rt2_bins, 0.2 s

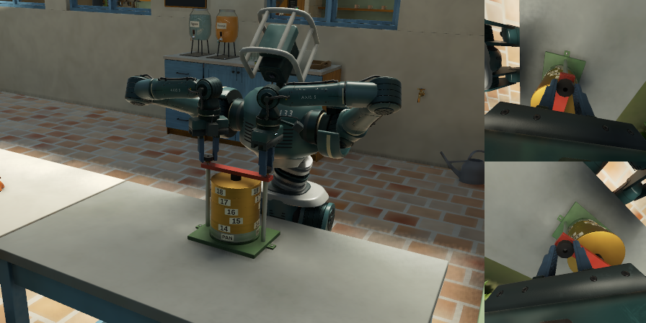R 346 -88 245, 0 -1 -100, -76 65 -1, 31. L 344 107 244, 0 -1 -100, 100 1 0, 31. Base. Camera 1578 701 727, -83 -45 -32, -49 87 3

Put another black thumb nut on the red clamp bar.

0 128 128 126 128 128 128 255 128 128 126 127 128 129 255 128 128 128
